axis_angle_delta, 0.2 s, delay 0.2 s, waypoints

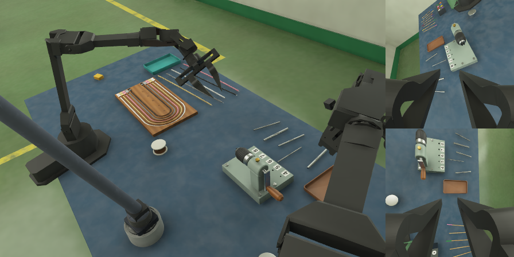R 335 -347 1086, 26 30 -92, 96 -14 23, 24. L 383 55 1041, -1 -72 -70, -78 45 -44, 30. Camera -186 -553 1581, 47 62 -62, 70 -69 -16

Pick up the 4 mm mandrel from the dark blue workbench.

right position: 5.6 4.3 -4.0; rotation: -0.62 -0.18 0.76 27.6
left position: 0.0 -3.4 1.0; rotation: -0.04 -0.89 -0.45 7.0
